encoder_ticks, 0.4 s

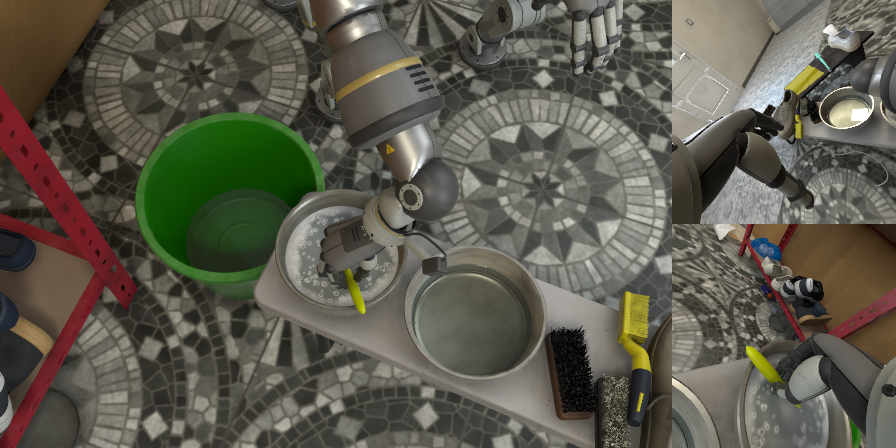R joints 58 11 -10 60 -25 -77 117, 618 -343 67, 4 -1 -100, -19 -98 0, 8, tips 12 27 105, 18 47 106, 4 48 106, -10 41 102, -24 42 92. L joints 43 -2 -49 124 -33 -92 38, 542 -51 335, 0 0 -100, -100 0 0, 81, tips 13 10 103, 18 -89 104, 3 -89 105, -11 -90 102, -24 -88 86. Torso joints 21. Camera 971 -497 1052, -40 16 -90, 40 92 -1
2713,2169,1940,2729,1769,1170,3380,8,12,27,105,18,47,106,4,48,106,-10,41,102,-24,42,92,2536,2030,1486,3461,1668,1007,2477,81,13,10,103,18,-89,104,3,-89,105,-11,-90,102,-24,-88,86,21

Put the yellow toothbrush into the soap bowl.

2702,2172,1943,2763,1771,1151,3367,11,12,25,104,18,49,106,4,50,106,-10,42,102,-24,44,92,2536,2030,1486,3461,1668,1007,2477,81,13,10,103,18,-89,104,3,-89,105,-11,-90,102,-24,-88,86,21
